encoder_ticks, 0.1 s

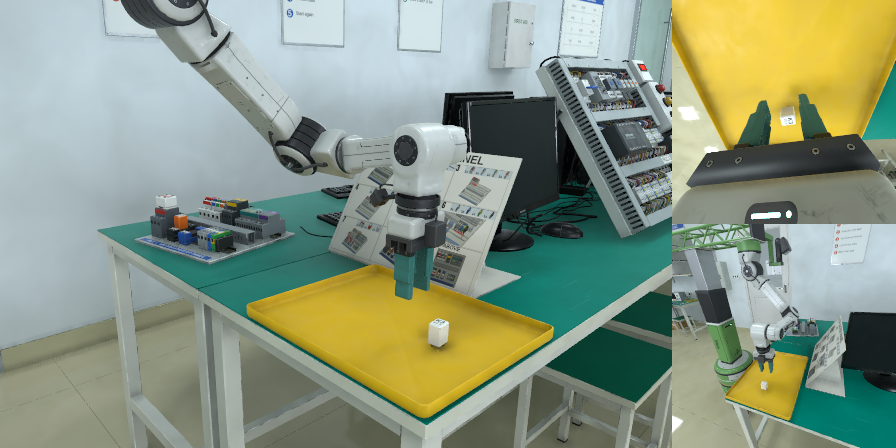R joints -3 43 84 98 -44 -100 -6, 558 -352 93, -1 1 -100, 99 13 0, 41. Torso joints 506. Base. Camera -68 -880 418, 63 73 -26, 75 -66 0
2015,2537,3006,3161,1550,905,1980,41,506,0,0,2048

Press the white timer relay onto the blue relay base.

2106,2549,2960,3072,1554,945,1989,41,507,0,0,2048
